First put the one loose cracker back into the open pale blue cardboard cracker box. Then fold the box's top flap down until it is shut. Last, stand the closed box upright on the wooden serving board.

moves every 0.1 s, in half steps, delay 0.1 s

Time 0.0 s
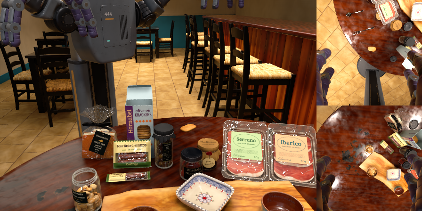C522 R441514391500600500568500573152t522413676i522587676m478587676r478413676e360459459 L554500482500600500432500427151t522588676i522412676m478412676r478588676e544453586

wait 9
R500500503t500501500i500499500m500499500r500501500 L499502502t500499500i500501500m500501500r500499500
R501506511500496500500t500503501i500496501m500496501r500504501 L496512502500494500500t500491500i500509500m500509500r500491500
R499512523500490500500t500507502i500489503m500489503r500511503 L490524505500488500500t500488500i500512500m500512500r500488500
R498520541500484500500t500502501i500496501m500496501r500504501 L482544508500480500500t500489500i500511500m500511500r500489500
R498528557500478500500t500508502i500488503m500488503r500512503 L474560509500474500500t500493500i500511500m500511500r500489500
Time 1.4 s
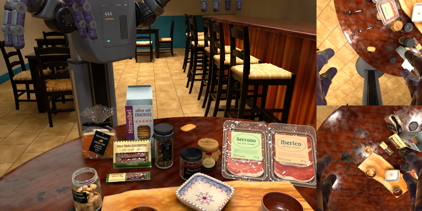C522 R441515394500600500565500576147t522416677i522582677m478582677r478417677e358460460 L553503482500600500436500424139t522579676i522421676m478421676r478579676e545454587

R498538572500472500500t500501498i500501498m500501498r500499498 L470572511500468500500t500495500i500511500m500511500r500489500
R498544581500468500500i500502498m500502498r500498498 L468576512500466500500t500495500i500511500m500511500r500489500e505502518
R497546585502466501500t500500498i500503497m500503497r500497497 L467580514499464502500t500494500i500511500m500511500r500489500e505502515
R497546585502466501500t500504500i500499499m500499499r500501499 L467578511499464502500t500493500i500511500m500511500r500489500e505504512
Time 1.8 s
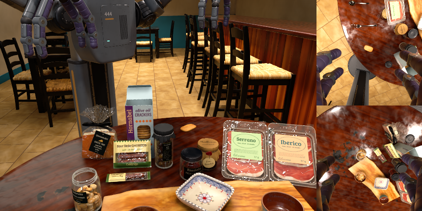C522 R441523409500600499549501587140t522420676i522578677m478578677r478422677e349467462 L547518484500600501455501411116t522570676i522435676m478435676r478565676e547455590

R499546587502466501500t500506500i500497499m500497499r500503499 L468578512500466500500t500492500i500511500m500511500r500489500e515518508
R499546587503466500500t500506500i500492500m500492500r500508500 L468580512500466500500t500491500i500511500m500511500r500488500e521528503
R499546587503464500500t500503500i500496500m500496500r500504500 L470582511499464502500t500491500i500512496m500512496r500488496
R498546584502466501500t500505500i500495500m500495500r500505500 L470582511499464502500t500491500i500512490m500512490r500488490
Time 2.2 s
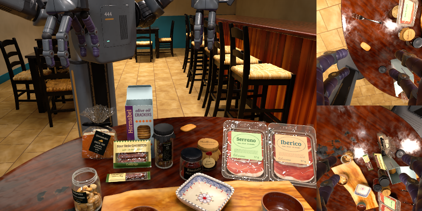C522 R440533427500600499525501597130t522426676i522574676m478574676r478425676e341476464 L540535487500600500480501402092t522560676i522448676m478448676r478551676e550458592

R497540577502470501500t500507500i500495500m500495500r500505500 L471584512500464500500t500491500i500513483m500513483r500487482e519528493
R497534564502474501500t500507500 L472588510500466500500t500490498i500504492m500504492r500496492e521532489
R500526545502482501500t500501500i500495500m500495500r500505500 L475592507500466500500t500489490i500503492m500503492r500497492
R501516530503488500500t500500499i500496500m500496500r500504500 L476596509500464500500t500488484i500502494m500502494r500498495e513530482
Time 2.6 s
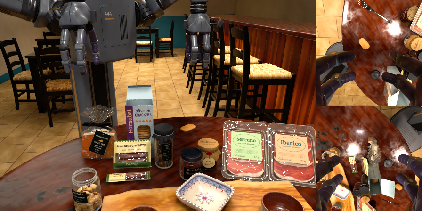C522 R440541442500600499504501600118t522432676i522569676m478569676r478431676e336478467 L534552489500600500504500400066t522549676i522464663m478464663r478535662e553464590

R498508514t500501500 L478598507499464502500t500490486i500501499m500501499r500500499e520542483
R499502504t500499500i500497500m500497500r500503500 L481600507497466500500t500492498i500508496m500508496r500492496e517542478
Rt500505501i500490501m500490501r500510501 L483602507498468499500t500504504i500501498m500501498r500500498e520552477
Rt500502500i500501500m500501500r500499500 L488602505500468500500t500501499
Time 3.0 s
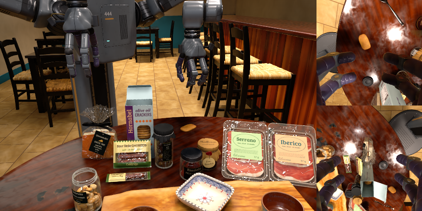C522 R440545448500600500496500600112t522434676i522564676m478564676r478436676e335478468 L529576491500600500534500406047t522533661i522467658m478467658r478533658e556471586

Ri500503500m500503500r500497500 L489602504499468502500t500500492e515556473
L490600502498470499500r500501500e515560476
L490592505498474499500
L492576503500478500500e507546483
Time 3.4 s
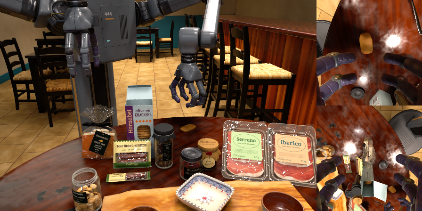C522 R440544448500600500496500600109t522436676i522564676m478564676r478436676e335479468 L526598491500600501555500417048t522534657i522467656m478467656r478534656e560484580

L496554502500484500500e509546492
L499536502498490499500e507532498
L499516502497494500500
hold
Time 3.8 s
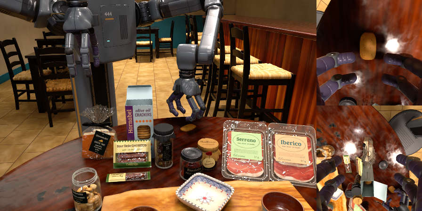C522 R440544448500600500496500600110t522436676i522564676m478564676r478436676e335479468 L525611492500600500566500425048t522534656i522467656m478467656r478534656e561493577

hold
hold
L497508497
L494518495
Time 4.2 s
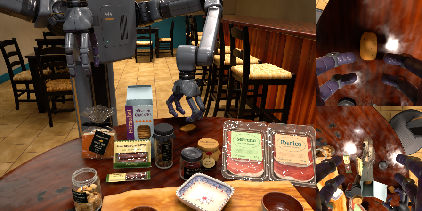C522 R440544448500600500496500600110t522436676i522564676m478564676r478436676e335479468 L525612492500600500566500425048t522534656i522467656m478467656r478534656e561493577

L488530492
L482538490
L485538492500498500500
L491532495
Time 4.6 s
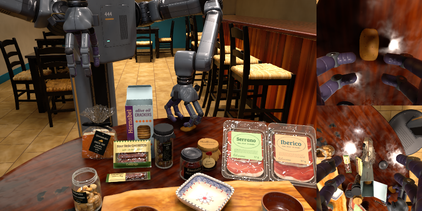C522 R440544448500600500496500600110t522436676i522564676m478564676r478436676e335479468 L522618490500600500566500425048t522534656i522467656m478467656r478534656e561497573

L497526497
L500524500
L499522502
L500520500
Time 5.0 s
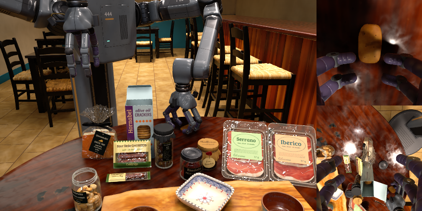C522 R440544448500600500496500600110t522436676i522564676m478564676r478436676e335479468 L521624490500600500567500426048t522534656i522467656m478467656r478534656e560500570

L500512500
hold
Lt500496500i500504500m500504500r500496500
Lt500488500i500511500m500511500r500489500
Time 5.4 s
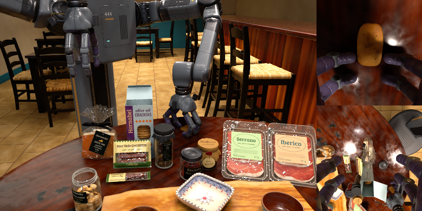C522 R440544448500600500496500600110t522436676i522564676m478564676r478436676e335479468 L521627490500600500567500426048t522534656i522467655m478467656r478533655e560502569

Lt500498500i500502500m500502500r500498500
Lt500499499i500503499m500503499r500497499
Li500503498
Lt500497499i500505499m500503499r500496499
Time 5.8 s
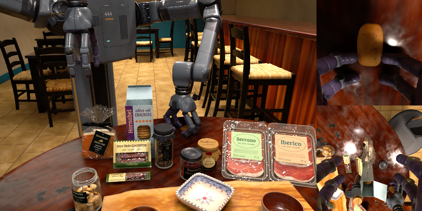C522 R440544448500600500496500600110t522436676i522564676m478564676r478436676e335479468 L521627490500600500567500426039t522529656i522471655m478472655r478528655e560502569

Lm500503499
L500492500t500496499i500505499m500503499r500497499
L500486500i500505499
L500482500i500505499m500502500r500498500
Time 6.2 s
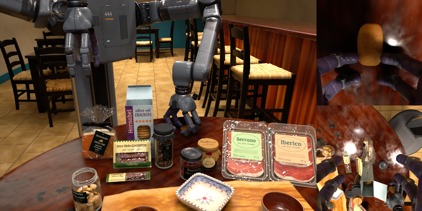C522 R440544448500600500496500600110t522436676i522564676m478564676r478436676e335479468 L521626490500600500567500426036t522528655i522473655m478476654r478524654e560501569

L500478500t500496499
L500470500
L500464500
L500466500
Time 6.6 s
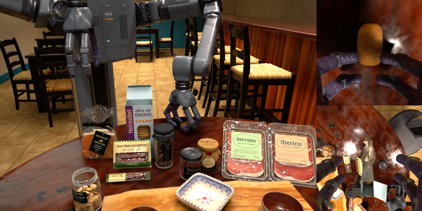C522 R440544448500600500496500600110t522436676i522564676m478564676r478436676e335479468 L521620490500600500567500426036t522528656i522473656m478478654r478522654e560499571

L500472500e499480504
L500484500
hold
hold
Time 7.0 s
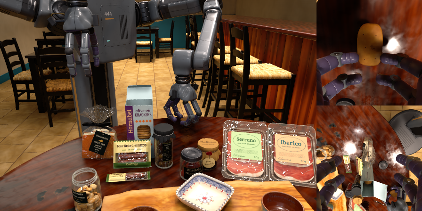C522 R440544448500600500496500600110t522436676i522564676m478564676r478436676e335478468 L521615490500600500567500426036t522527656i522473656m478478654r478522654e560495572

hold
L495488496500502503500
L491474492499506507500
L485456484499510513500
L479440479500512518500
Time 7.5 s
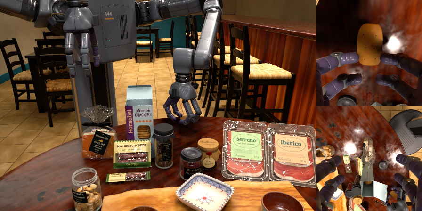C522 R440544448500600500496500600110t522436676i522564676m478564676r478436676e335479468 L520613489497600500565502424036t522527656i522473656m478478654r478522654e560495573

L474424472499514523500
L470414468499518526500i500506498
L469408465500518527500
L469408465499518528500
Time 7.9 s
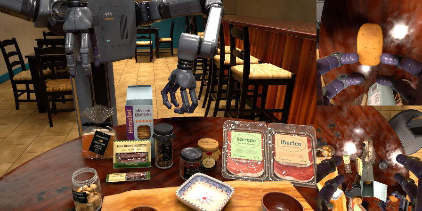C522 R440544448500600500496500600110t522436676i522564676m478564676r478436676e335479468 L515599484484599500557509419036t522527656i522473656m478478654r478522654e562496576

L468410464499518528500
L467410465499518528500e493504481
L465412464499520528500e488500471
L463416460499520528500
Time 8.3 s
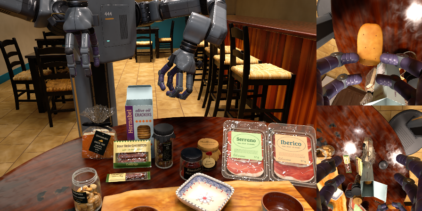C522 R440544448500600500496500600110t522436676i522564676m478564676r478436676e335479468 L507579476464593503543519412036t522528656i522473656m478478654r478522654e561497574

L460430457499520531500
L456444456499520531500
L454456452499520531500
L451468449499520531500
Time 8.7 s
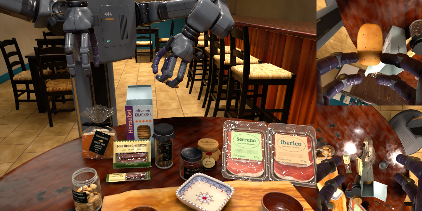C522 R440544448500600500496500600110t522436676i522564676m478564676r478436676e335479468 L497560467444582510521526406036t522527656i522473656m478478654r478522654e557500564

L447480448498520530500
L444490446499518528500
L445500447499518528500
L450506451498516527500
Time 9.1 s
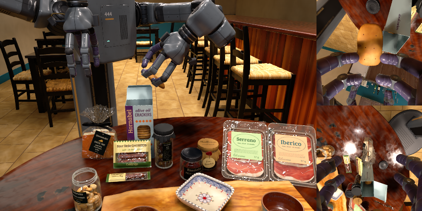C522 R440544448500600500496500600110t522436676i522564676m478564676r478436676e336479468 L487555457430570518503528404036t522527656i522473656m478478654r478522654e547508548

L462506461498512520500
L474506475499508513500
L486504488499504507500
hold
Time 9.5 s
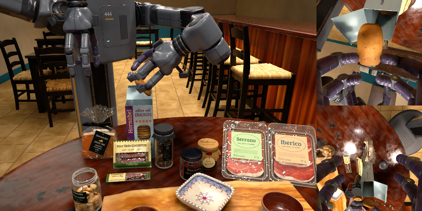C522 R440545448500600500496500600110t522436676i522564676m478564676r478436676e336479468 L477555447422556527486526405036t522527656i522473656m478478654r478522654e534516536

hold
hold
hold
L500512500
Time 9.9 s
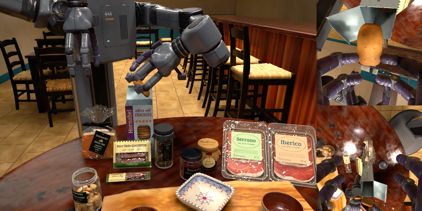C522 R440544448500600500496500600110t522436676i522564676m478564676r478436676e335479468 L477555447421555527485526404036t522527656i522473656m478478654r478522654e533517535

L500526500
L500536500
L501540498
L500538500
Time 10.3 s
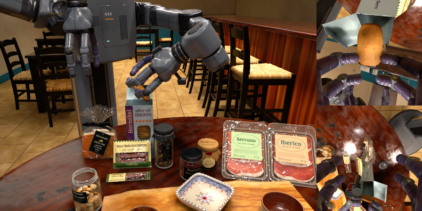C522 R440544448500600500496500600110t522436676i522564676m478564676r478436676e335479468 L477560447421555527485526404036t522527656i522473656m478478654r478522654e533519535

L500530500
L500516500
Lt500497499i500505498
Lt500499500i500502500
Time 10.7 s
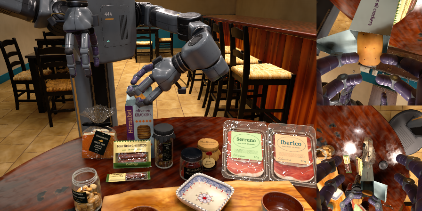C522 R440544448500600500496500600110t522436676i522564676m478564676r478436676e335479468 L477566446421555527485526405036t522527656i522473656m478478654r478522654e532522535

Lt500501500i500499500m500499500r500501500
Lt500502500i500498500m500498500r500502500
Lt500504500i500496500m500496500r500504500
Lt500506500i500493502m500491501r500509501
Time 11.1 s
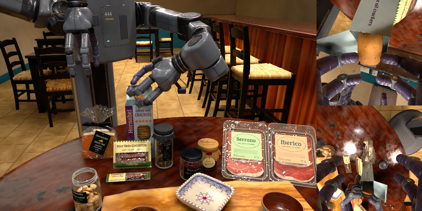C522 R440544448500600500496500600110t522436676i522564676m478564676r478436676e335479468 L477566446421555527485526404038t522529656i522472656m478477654r478523654e532522535

Li500496500r500509501
Lt500502500m500494501
Lm500497501r500503501
Lm500498501
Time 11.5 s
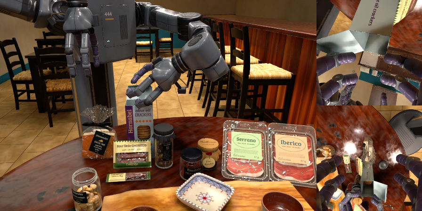C522 R440544448500600500496500600110t522436676i522564676m478564676r478436676e335479468 L477566446421555527485526404048t522534656i522467657m478469655r478532655e532522535

hold
hold
L503488500
L509474502
L520456507498500496500
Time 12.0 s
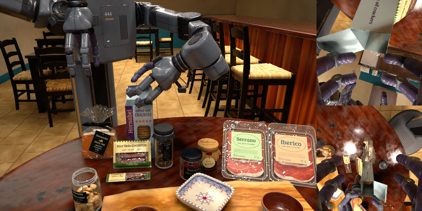C522 R440544448500600500496500600110t522436676i522564676m478564676r478436676e335479468 L477566446421555527485526404048t522534656i522467656m478467656r478533656e532521535

L535446518498500493500e531454522
L556450533496500486500e548450537
R503500503 L575464547493500481500e562450554
R513504503 L584472555491500476500
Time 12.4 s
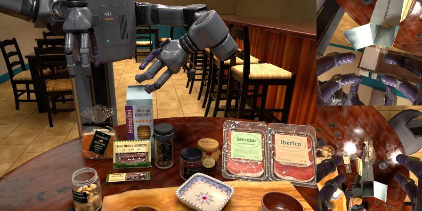C522 R440545448500600501496499600110t522436676i522564676m478564676r478436676e335479468 L486555451426562525488524404048t522534656i522467656m478467656r478533656e539513540

R524508505 L582474556493500478500
R532510506e523532456 L564482543495502482500
R533510508e528544450 L546488530496502486500
R532512506 L536490523499502489500
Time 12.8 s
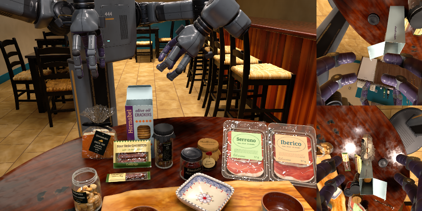C522 R445546449500600500496500600110t522436676i522564676m478564676r478436676e339483462 L502551462436574521492520402048t522534656i522467656m478467656r478533656e551504553

R531512504e529508470 L536490523499500489500
R534510506e532468485 L539490526496500489500
R540510511e539438495 L543488530495502488500
R546512514e545436494 L543488533495502488500
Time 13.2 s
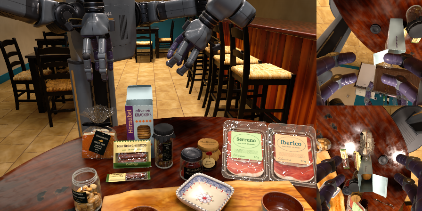C522 R452549450500600501496499600110t522436676i522564676m478564676r478436676e346484455 L511549467442580519493519402048t522534656i522467656m478467656r478533656e555499560

R547514510498500499500 L545486531496500486500
R556518509 L555486535496500483500
R567522511 L567480542496500480500
R576524516 L571480549493500481500
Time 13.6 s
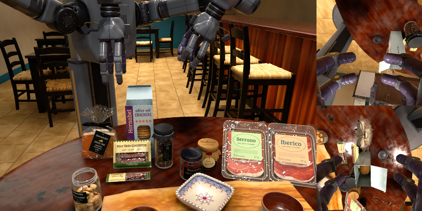C522 R464552453499600500496500600110t522436676i522564676m478564676r478436676e358469453 L522546474452586516495516401048t522534656i522467656m478467656r478533656e558494568

R578522518 L567482548493500481500
R568520514 L555486537496500483500
R546514508 L536490523499502489500
R524508503 L516494512500502494500
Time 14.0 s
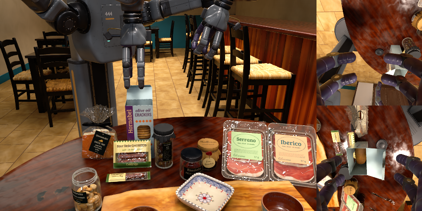C522 R479557456498600500496500600110t522436676i522564676m478564676r478436676e378458451 L536543483463592512497511401048t522534656i522467656m478467656r478533656e562490581

R507502498 L505496504500500497500
hold
hold
hold
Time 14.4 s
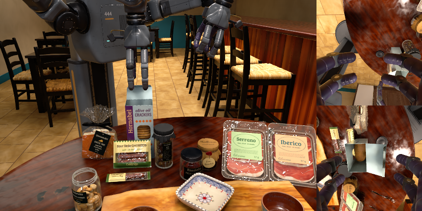C522 R481558456500600500496500600110t522436676i522564676m478564676r478436676e381457451 L537542484465593512497511401048t522534656i522467656m478467656r478533656e562489583

R501512498
R500528497
R498546496
R499554492
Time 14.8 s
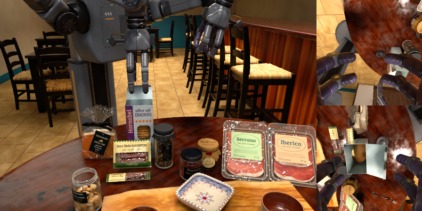C522 R481562456500600500496500600110t522436676i522564676m478564676r478436676e382457451 L537542484465593512497511401048t522534656i522467656m478467656r478533656e562489583

R501532474e505518486
R502502459e492518491
R501476453e486508498 L500500500e499492502
R501464453
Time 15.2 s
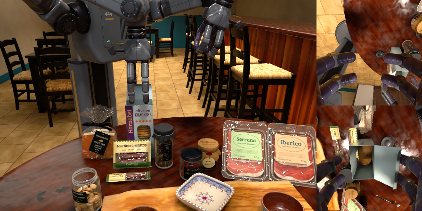C522 R481567449500600500496500600110t522436676i522565676m478565676r478436676e384460448 L538542484465593512497511401048t522534656i522467656m478467656r478533656e562489582

R502470452
R504484447
R502500443
R502512443
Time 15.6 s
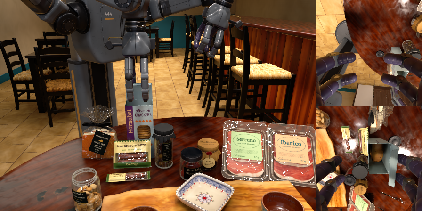C522 R482561438500600500496500600110t522436676i522565676m478565676r478436676e382461448 L538542484465593512497511401048t522534656i522467656m478467656r478533656e562488583

R502522452
R502526462
R501526474
R500524484
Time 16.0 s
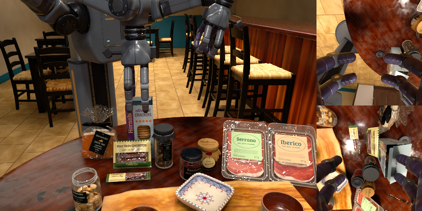C522 R482567428500600500496500600110t522436676i522565676m478565676r478436676e384464446 L538542484465593512497511401048t522534656i522467656m478467656r478533656e562488583

R501520493
R500516497
hold
hold
